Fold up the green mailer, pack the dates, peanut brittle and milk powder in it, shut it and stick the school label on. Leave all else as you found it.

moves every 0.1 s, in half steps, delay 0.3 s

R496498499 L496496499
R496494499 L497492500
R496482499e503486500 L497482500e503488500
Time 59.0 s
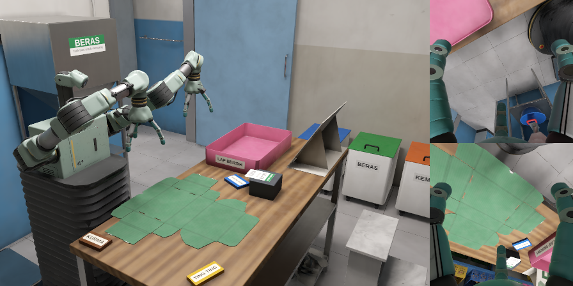C523 R430643590500600500549500587142t500418647i571541647m429541647e387600536 L477640685500600500451500413142t500582647i571459647m429459647e443605629

R497466500e503470500 L497466500e503472500
R497448500e501454501 L496448499e501456499
R497438500e499446504 L496436499e499448501
R496440499e499448501 L496438499e500450500
R496444499e501450501 L497442500e501452501
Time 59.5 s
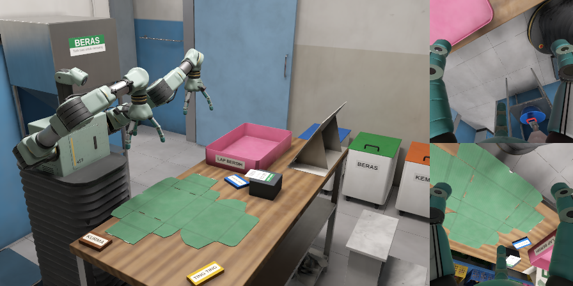C523 R430640590500600500549500587142t500418647i571541647m429541647e387597536 L477636685500600500451500413142t500582647i571459647m429459647e443602629

R496450499e503454500 L497450500e504456498
R499450499e503454500 L499450499e503454500
R499450499e503454500 L497450497e501454499
R497448500e503454500 L496448499e501454499
R496450499e503454500 L496448499e504456498
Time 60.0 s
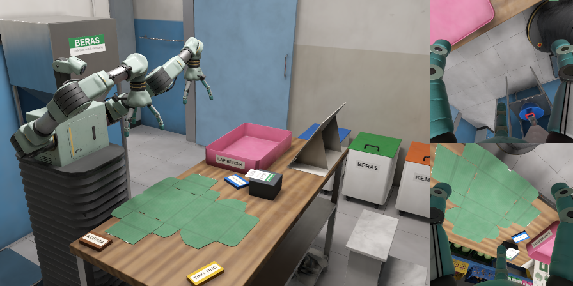C523 R429627590500600500549500587142t500418647i571541647m429541647e387585537 L477623686500600500451500413142t500582647i571459647m429459647e443590630

R496454499e503456497 L496452499e505460497
R496466499e505464494 L496466499e508470494
hold
hold
hold
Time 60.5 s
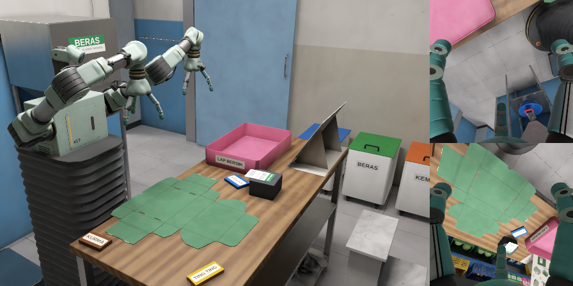C523 R430616590500600500549500587142t500418647i571541647m429541647e387574537 L477612685500600500451500413142t500582647i571459647m429459647e443579630

L497494500
hold
hold
R482520463500490500500t500505500i496498500m504498500
R469544427500478500500t500512500i490494500m510494500
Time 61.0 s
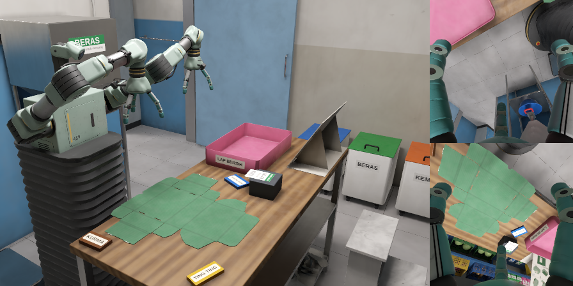C523 R430615590500600500549500587142t500418647i571541647m429541647e387571536 L477612685500600500451500413142t500582647i571459647m429459647e443577629

R459562396500470500500t500511500i490494500m510494500
R455564391501468499500t500509499i491495499m509495499
R456564393500468500500t500506500i491495500m509495500
R454564398500470500500t500505500i492495500m508495500
R456564399499470501500t500506500i496498500m504498500
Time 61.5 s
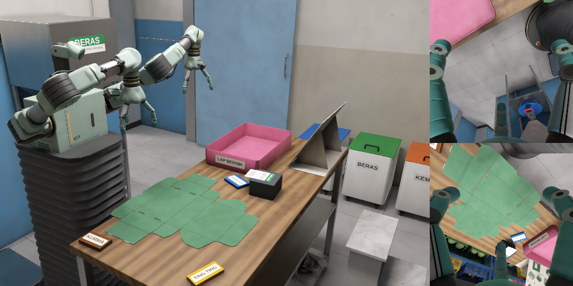C523 R425623578500600500537500593124t500430647i560535647m440535647e383576525 L477611685500600500451500413142t500582647i571459647m429459647e443577629

R456564399500470500500t500507500i497498500m503498500
R457564398500468500500t500503501i491495500m509495500
R457564395500468500500t500498500i499499500m501499500
R457564395497468500500t500502500i495497500m505497500
R457564398497470500500t500502500i503502500m497502500
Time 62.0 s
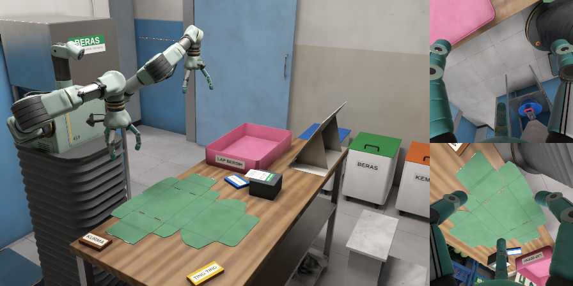C523 R415639554500600501513499599103t500440647i551530647m449530647e369587505 L477611685500600500451500413142t500582647i571459647m429459647e443577629

R456564399499470499500t500502500
R456564399500470500500
R457564398500470500500
R460560403499470501500
R473540434497480500500
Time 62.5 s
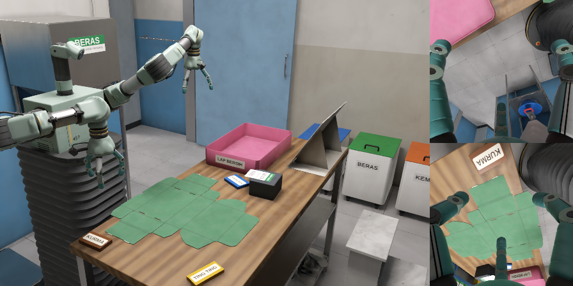C523 R406654530501600500488500599100t500441647i550529647m450529647e350597492 L477611685500600500451500413142t500582647i571459647m429459647e443577629

R487518470
R497500497499498499500
hold
hold
hold
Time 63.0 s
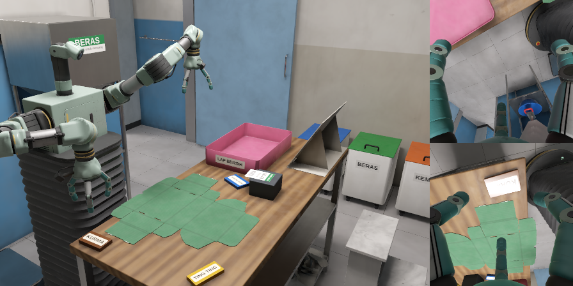C523 R400664514500600500472500596101t500441647i550529647m450529647e335605486 L476611685500600500451500413142t500582647i571459647m429459647e443577629

hold
R497496503
R497494503
hold
hold
hold
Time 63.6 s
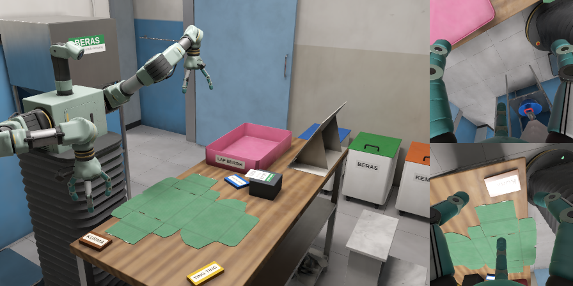C523 R400664514500600500473500596101t500441647i550529647m450529647e335605486 L477611685500600500451500413142t500582647i571459647m429459647e443577629

R499512504500514500500
R499528507500528500500
R498538509500540500500
R499540507500542500500
R499538507500542500500
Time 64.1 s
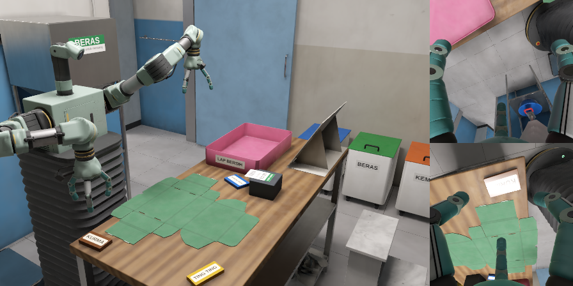C523 R400665515500600500477500597101t500441647i550529647m450529647e335605486 L477611685500600500451500413142t500582647i571459647m429459647e443577629

R499540507500542500500
R496540507500542500500
R498540506500542500500
R498538506500542500500
R499538504500542500500
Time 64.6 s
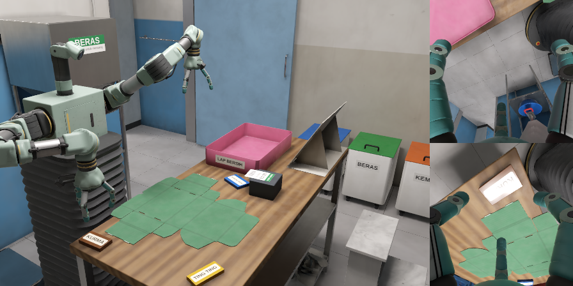C523 R400674516500600500510500600101t500441647i550529647m450529647e336611485 L477611685500600500451500413142t500582647i571459647m429459647e443577629

R498540506500542500500
R498538506500538500500e510520501
R499524504500526500500
hold
hold
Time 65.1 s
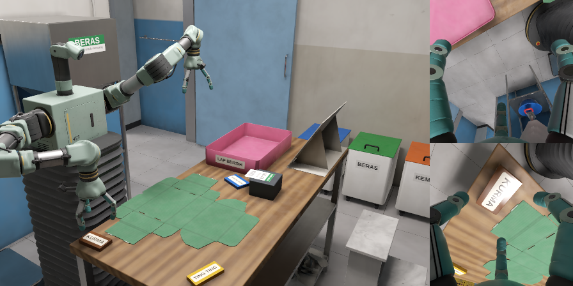C523 R400684517500600500542500591101t500441647i550529647m450529647e337618485 L477611685500600500451500413142t500582647i571459647m429459647e443577629

hold
R497540503500498500500
R499578504500496500500
R496598504
R497582503
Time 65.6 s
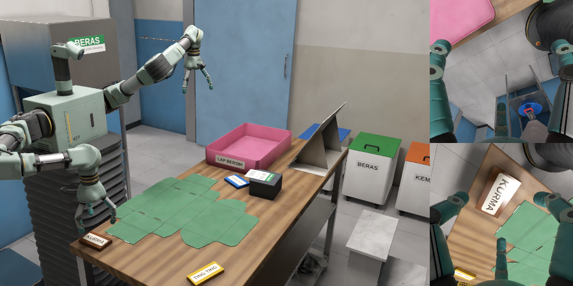C523 R400687517500600500549500587101t500441647i550529647m450529647e338619485 L477611685500600500451500413142t500582647i571459647m429459647e443577629

R499550501
hold
hold
Rt500505500i497498500m503498500
Rt500506500i496498500m504498500
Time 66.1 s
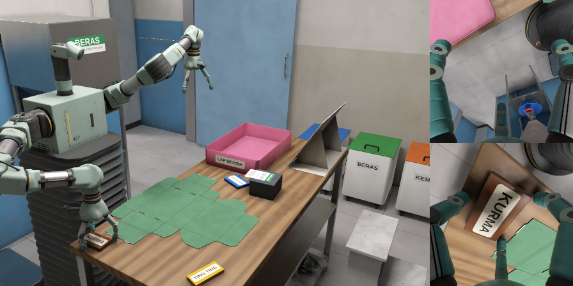C523 R400704517499600500548500588101t500441647i550529647m450529647e339629485 L477611685500600500451500413142t500582647i571459647m429459647e443577629

Ri496498500m504498500
Ri496498500m504498500
Ri496498500m504498500
Rt500501500i496497500m504497500
Rt500503500i496497500m504497500
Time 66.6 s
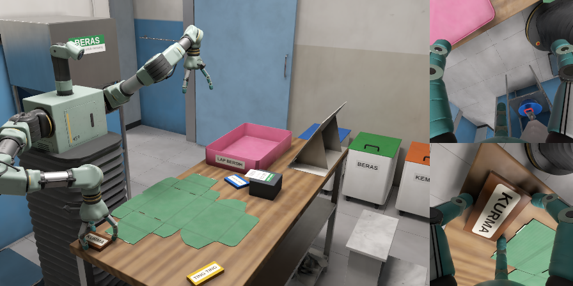C523 R400704517499600500548500588092t500447647i547527647m453527647e339629485 L477611685500600500451500413142t500582647i571459647m429459647e443577629

Ri496497500m504497500
Rt500504500i496497500m504498500
Rt500505500i496498500m504498500
Rt500500499i496497500m500500499
Ri496497500m499500500
Ri496497500
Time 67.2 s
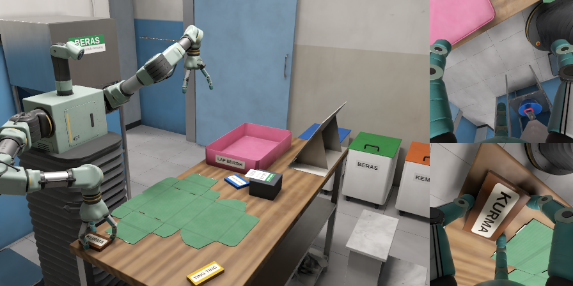C523 R400704517499600500548500588080t500450647i541524647m460524647e339629485 L477611685500600500451500413142t500582647i571459647m429459647e443577629

Rt500505500i497498499m505497500
Rt500511499i491494498m512493498
Rt500516498i486491496m517489496
Rt500516498i486489496
Rt500519497i488488496m510489497
Rt500518497i494488497m505489498
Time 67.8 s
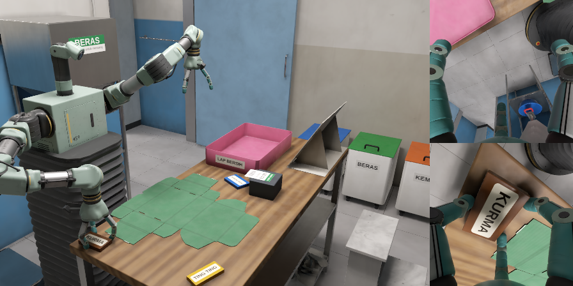C523 R400704517499600500548500588074t500450646i536522647m463523646e339629485 L477611685500600500451500413142t500582647i571459647m429459647e443577629

Rt500518498i497487498m503488499
Ri497486498m502487498
hold
R497492503
R499458501t500519497i499486498m501487498
R500418503
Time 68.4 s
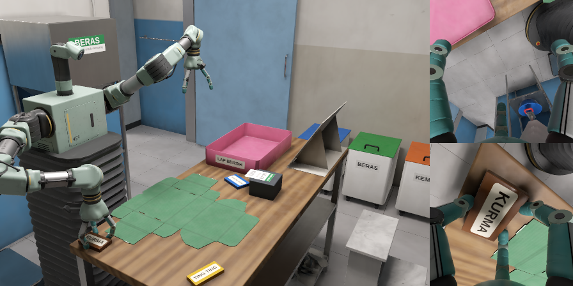C523 R400704517499600500548500588064t500450647i528520645m472520645e339629485 L477611685500600500451500413142t500582647i571459647m429459647e443577629

R506392505499502499500i500486498m500487498
R514392515500504500500
R537408530500512500500
R561426546500518500500e576458520
R577438555500524500500
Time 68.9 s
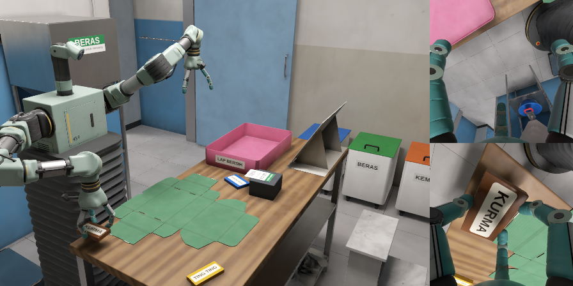C523 R400691518500600500548500588064t500449647i528519645m471519645e338623485 L477611685500600500451500413142t500582647i571459647m429459647e443577629

R581442559500524500500
R581442559500526500500
R574444555500524500500
R549460538500516500500
R522480520
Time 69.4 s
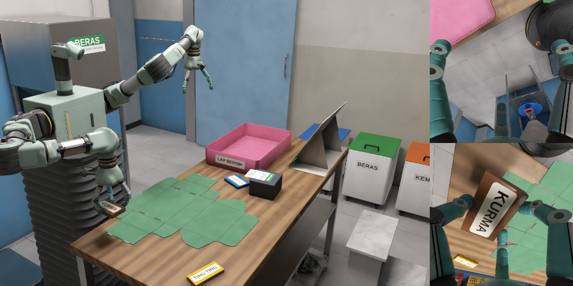C523 R415675528500600500561500579064t500448647i528519645m471519645e353614489 L477611685500600500451500413142t500582647i571459647m429459647e443577629

hold
R497498500
hold
Rm499488499
hold
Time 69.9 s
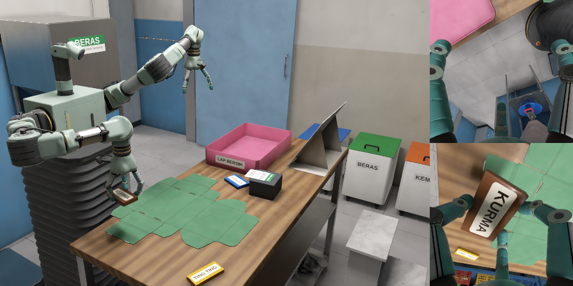C523 R424669534499600500568500573064t500448647i528519645m471519645e365610495 L477611685500600500451500413142t500582647i571459647m429459647e443577629

hold
L497498503
L495496506503500500500
L494496510503498500500
L494494516506498500500
L493494520507496501500
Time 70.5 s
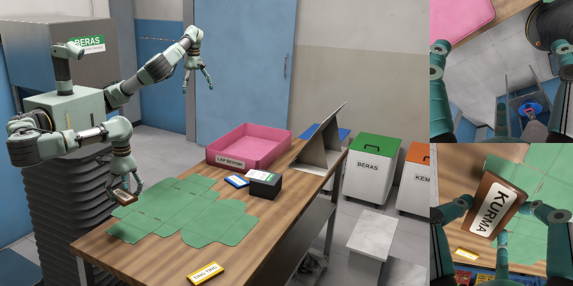C523 R424669534500600500568500573064t500448647i528519645m471519646e365610495 L477611685500600500451500413142t500582647i571459647m429459647e443577629

L492492525510496501500e517522502
L489490528513494501500e519526503
L486488531514494502500e520528505
L484486534516494501500e519526506
L482482535517494502500e520526507
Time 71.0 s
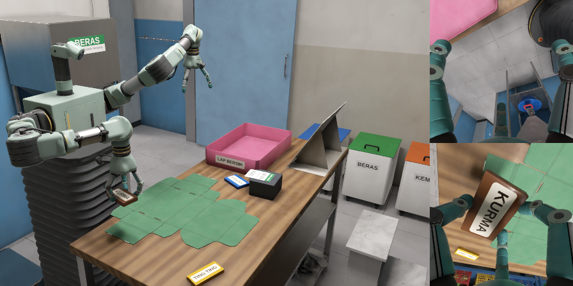C523 R423669534500600500568500573064t500448647i528519645m471519646e365610495 L475610689499600506454505412142t500582647i571459647m429459647e444578630

L480480538520494502500e523532507
L478478540523492504500e525536508
L477474538524492506500e525538508
L475472537527492506500e525538511
L472468534527492506500e526544513
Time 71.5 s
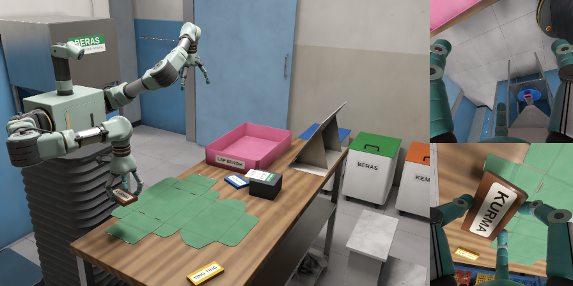C523 R423669534500600500568500573064t500448647i528519645m471519646e365610495 L472607697498598519458516411142t500582647i571459647m429459647e449583631

L471464530530492505500e526548513
L469460526533490508500e526550513
L470456522536492508500e525552511
L470452516539492511500e525556514
L469450507540492512500e525560517
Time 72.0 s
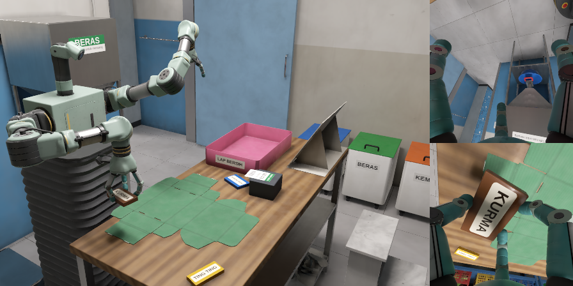C523 R424669534500600500568500573064t500448647i528519645m471519646e365610495 L466600706492592539462534414142t500582647i571459647m429459647e454592634

L469448499541490515500e524562518
L471448488543490514500e522562520
L473448479545492516500e519566517
L477450466546492517500e518570519
L480450456548492518500e515574522
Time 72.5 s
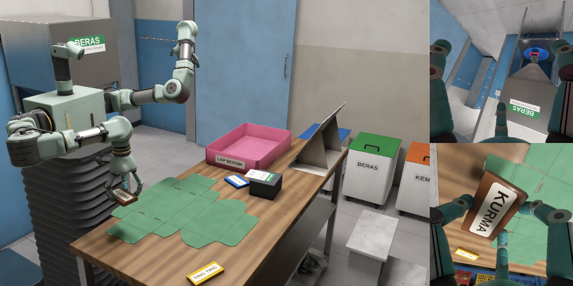C523 R424669534500600500568500573064t500448647i528519645m471519646e365610495 L460589708481574564464555425142t500582647i571459647m429459647e460604638

L484456443551492521500e514574523
L489462434551492524500e511576526
L493470424552494525500e509578529
L498480418553494528500e508578539
L501490415551492532500e506578548
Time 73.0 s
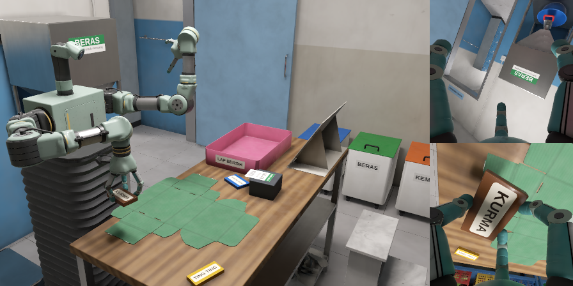C523 R423669534500600500568500573064t500448647i528519645m471519646e365610495 L455577699468542585458574448142t500582647i571459647m429459647e464619643

L507502423549490541500e505574563
L511512443543486554500e504572586
L513516474532480563500e502558612
L512514505518472570500e499538628
L509508529508464569500e494520634
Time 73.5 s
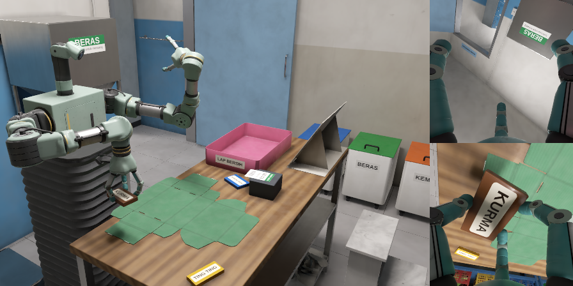C523 R423669534500600500568500573064t500448647i528519645m471519646e365610495 L456573681458495591440576476142t500582647i571459647m429459647e466636653

L502504540504454571500e486510633
L495504539503444569500e477506637
L486506525505434569500e465504638
L478512504512424562500e456500637
L466522478520414550500e447494632
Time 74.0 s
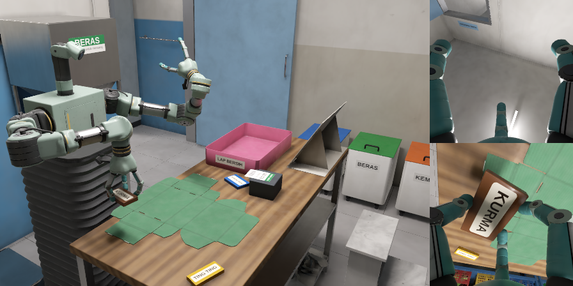C523 R424669534500600500568500573064t500448647i528519645m471519646e365610495 L458575682451462578416543468142t500582647i571459647m429459647e465645682

L447540445533404526500e441482627
L420560407548400489500e441466614
L403574387560414451500e458454580
L408580386561438426500
L428576398560458417500
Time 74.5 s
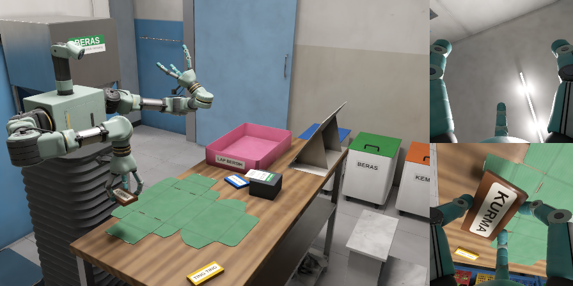C523 R424669534500600500568500573064t500448647i528519645m471519646e365610495 L451580677435429529444518419142t500582647i571459647m429459647e454644714

L454572408558466417500
L479566415556466419500
L501560421555462423500e517450483
L521556425553458429500e517450481
L538550430552456436500e519446479
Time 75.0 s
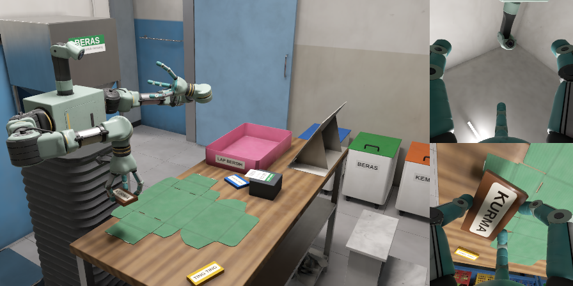C523 R424669534500600500568500573064t500448647i528519645m471519646e365610495 L434599652407476470506568427142t500582647i571459647m429459647e449634725

L549546433552456445500e518444471
L552540439553456453500e517440472
L547540448553458462500e515446471
L537536455552464471500e514442469
L526540464551468479500e512444468
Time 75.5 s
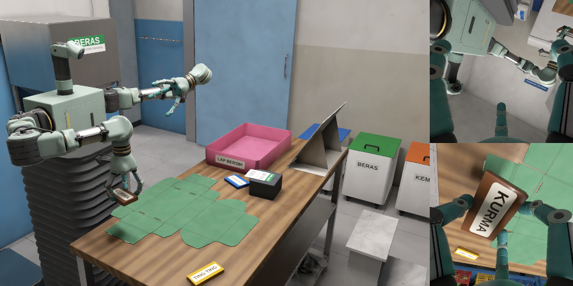C523 R424669534500600500568500573064t500448647i528519645m471519646e365610495 L442614636425539447560574469142t500582647i571459647m429459647e452623721

L518540473550470483500e509442468
L515538484547472486500e506446473
L514534491545472486500e503446473
L514532496542472486500e500448476
L514528502539472486500e497448476
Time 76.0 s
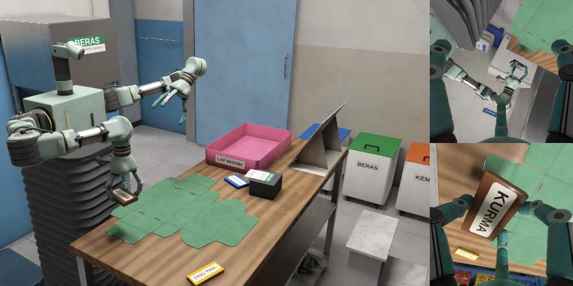C523 R424669534500600500568500573064t500448647i528519645m471519646e365610495 L451624627450573453576563516142t500582647i571459647m429459647e455610715

L517524507536472487500e495448479
L519520512535472485500e493452481
L522516514532474483500e492454482
L519514517529474483500e491456484
L520512520526474483500e489458488
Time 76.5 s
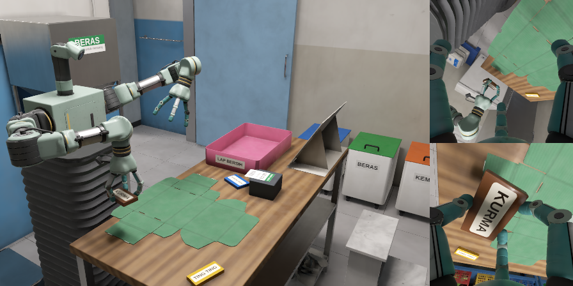C523 R424669534500600500568500573064t500448647i528519645m471519646e365610495 L455632628466589469574545550142t500582647i571459647m429459647e454599711

L521508521525474484500e489460488
L521504521522476485500e489464488
L520502523519478485500e488466489
L517500523518480486500e488470489
L515498522515482486500e488472492
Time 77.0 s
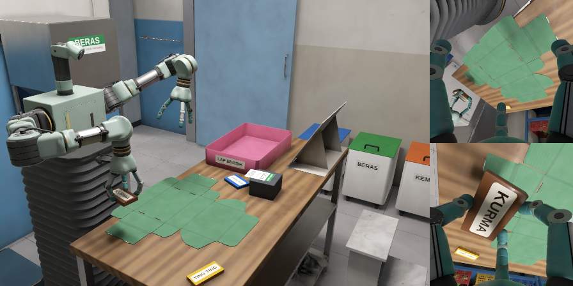C523 R424669534500600500568500573064t500448647i528519645m471519646e365610495 L461636632483597484565523572142t500582647i571459647m429459647e451589709

L514498520512484489500e490476491
L511496518511484491500e491478492
L511496515511486491500e494482492
L508496512508490491500e495484493
L506496511507492493500e497488495
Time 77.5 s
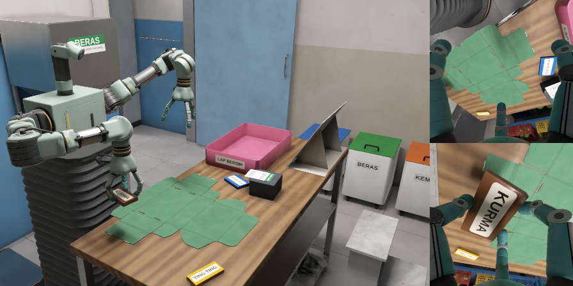C523 R424669534500600500568500573064t500448647i528519645m471519646e365610495 L466636637494600494555508583142t500582647i571459647m429459647e448582708

L503496508504494496500e497492495
L502496507e500496494
L499498504501498499500
hold
L497498500
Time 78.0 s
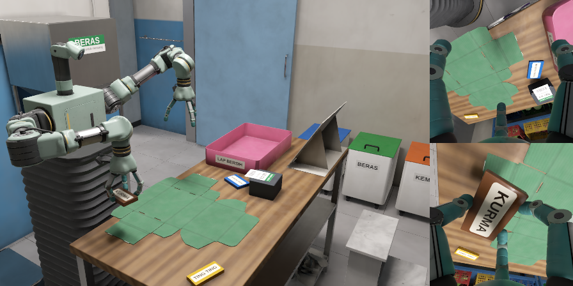C523 R424669534500600500568500573064t500448647i528519645m471519646e365610495 L468636640500600500549500587142t500582647i571459647m429459647e446579707

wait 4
L494496500
hold
L494494500
hold
hold
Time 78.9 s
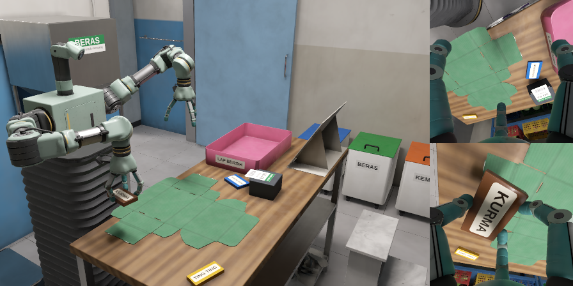C523 R424669534500600500568500573064t500448647i528519645m471519646e365610495 L469636640500600500548500588142t500582647i571459647m429459647e446578707

L497498500
hold
B500501500
B501507499
B503517498
B505528497
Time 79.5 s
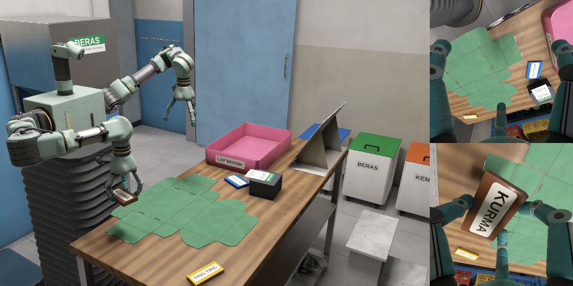C523 R424669534500600500568500573064t500448647i528519645m471519646e365610495 L468636640500600500548500588142t500582647i571459647m429459647e446578707

B507537497
B509545496
B510553495
B511558494
B512562494
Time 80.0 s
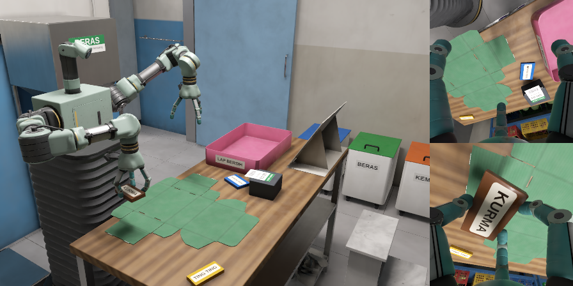C523 R431669543500600500568500573064t500448647i528519645m471519646e371610503 L476635649500600500549500587142t500582647i571459647m429459647e453578715

B512564494
B512566493
B512564493
B512562494
B511557495
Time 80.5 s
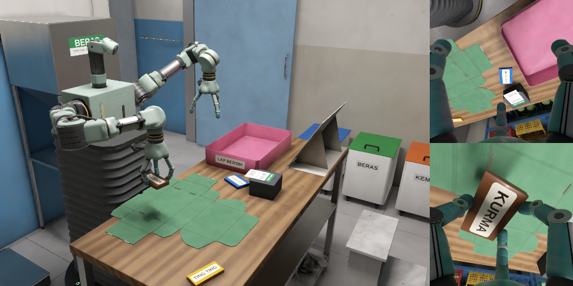C523 R450669566500600500570500571064t500448647i528519645m471519646e388610526 L497636670500600500551500586142t500582647i571459647m429459647e475578736

B510551495
B508544496
B507535496
B505526497
B503515499
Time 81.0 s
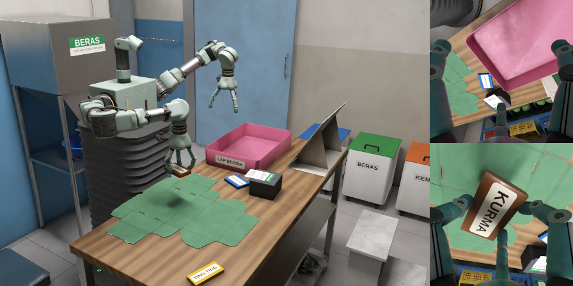C523 R469669587499600500572500570064t500448647i528519645m471519646e406610549 L519636691500600500553500585142t500582647i571459647m429459647e498578757

hold
hold
hold
hold
hold
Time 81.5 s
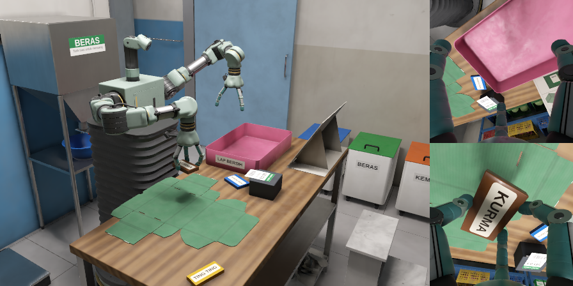C523 R474669594500600500572500570064t500448647i528519645m471519646e413610557 L525636697500600500553500585142t500582647i571459647m429459647e506578765

hold
hold
hold
hold
R530504524500504500500
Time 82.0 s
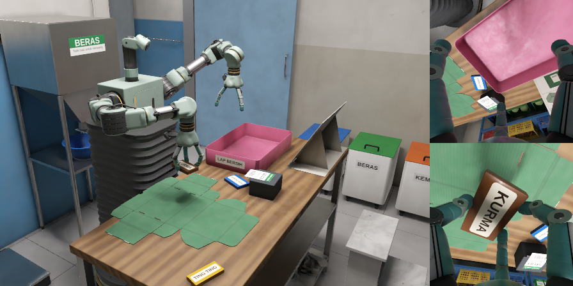C523 R474669593500600500572500569064t500448647i528519645m471519646e413610557 L525636697500600500553500585142t500582647i571459647m429459647e506578765

R564508552500510500500
R592514574500514500500
R595512577499514499500
R594514575499514499500
R592512574500514497500
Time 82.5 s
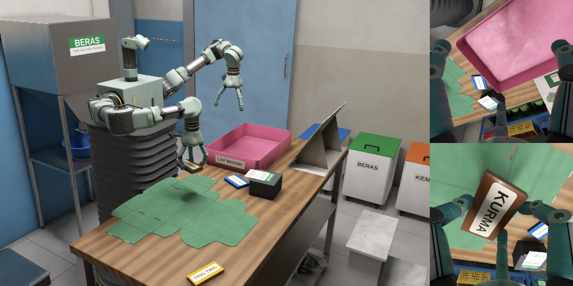C523 R481670599499600500574500567064t500448647i528519645m471519646e419611560 L524635697500600500553500585142t500582647i571459647m429459647e506578765

R591512573501514499500
R589516571501514499500
R590526567
R591538560500506497500
R594546554
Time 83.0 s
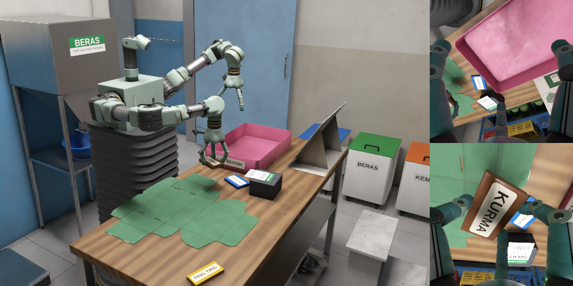C523 R503674616499600500581501558064t500448647i528519645m471519646e441614576 L525636697500600500553500585142t500582647i571459647m429459647e506578765

R588548546
R558534531
R523516513499500499500
hold
hold
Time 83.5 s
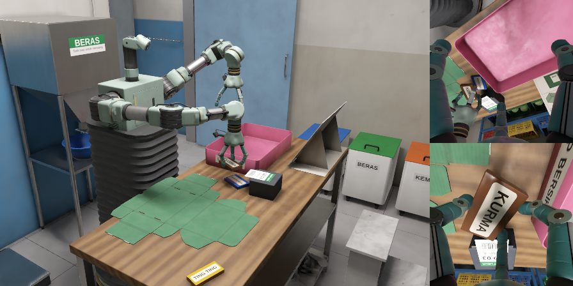C523 R524684629499600501584500555064t500448647i528519645m471519646e458620598 L525636697500600500553500585142t500582647i571459647m429459647e506578765

hold
hold
hold
R507538495
R514574491
